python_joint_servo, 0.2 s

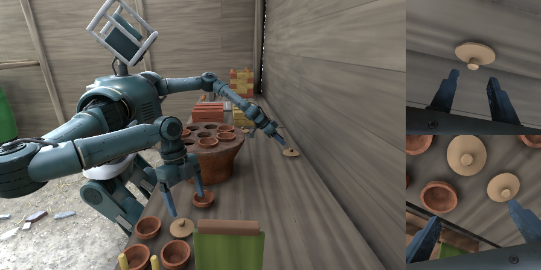R joints 101 94 -99 136 -103 89 -101, 326 -385 137, 19 -14 -97, 62 79 1, 93. L joints 94 21 -121 68 57 -39 75, 708 149 77, 71 -1 -70, 1 100 -1, 40. Torso joints 299. Base. Camera 429 -852 527, -10 92 -38, 99 9 -5
right.servo_j([1.756, 1.644, -1.730, 2.367, -1.796, 1.545, -1.754])
right.gripper.move(0.093)
left.servo_j([1.647, 0.362, -2.111, 1.189, 0.988, -0.677, 1.310])
left.gripper.move(0.040)
torso.move(0.299)
base.move(0.000, 0.000, 0.000)

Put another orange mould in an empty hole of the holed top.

right.servo_j([1.778, 1.794, -1.833, 2.336, -1.848, 1.494, -1.841])
